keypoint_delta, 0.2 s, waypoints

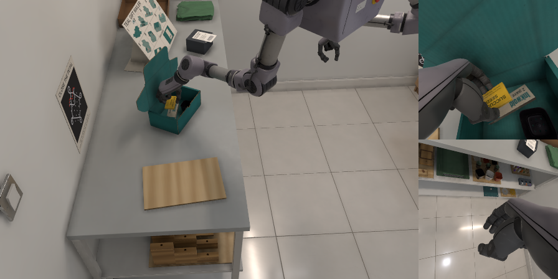R 521 911 1362, 35 91 -25, -74 42 53, 31, tips 15 24 124, 23 70 125, 5 69 125, -11 40 66, -27 38 59. L -185 1013 1212, -1 100 0, 100 1 -9, 38, tips 14 -17 124, 22 -69 125, 5 -70 125, -12 -43 56, -28 -40 51. Base. Camera 1110, -1 72 69, 100 2 0

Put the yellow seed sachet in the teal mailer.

R500500500496502502503498497t500499500i500500500m500500500r500500500l500500500 L499543501484500502513500500t502488498i500506499m500505499r500500500l500500500 B500500500
